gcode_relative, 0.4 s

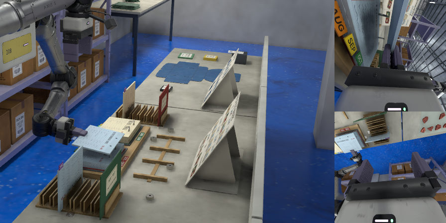R 419 -280 540, 0 0 -100, 0 -100 0, 94. L 279 135 113, 99 2 -12, 12 0 99, 6. Base. Camera 920 -1575 862, -17 93 -33, 98 20 6

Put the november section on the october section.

T2 G91 G1 X-0.1 Y-0.2 Z-7.1 A-0.1 B-1.0 C-0.1 S0.0
